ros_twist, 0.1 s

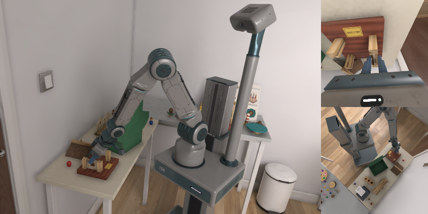R 399 -308 75, 24 -44 -86, 87 49 -1, 18. Base. Camera 953 546 758, -71 -60 -37, -67 74 9

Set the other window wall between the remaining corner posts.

twist: {linear: {x: -0.037, y: -0.045, z: 0.188}, angular: {x: 0.00, y: 0.00, z: 0.00}}
gripper: {position: 0.023}
cmd_vel: {linear: {x: 0.000, y: 0.000}, angular: {z: 0.00}}
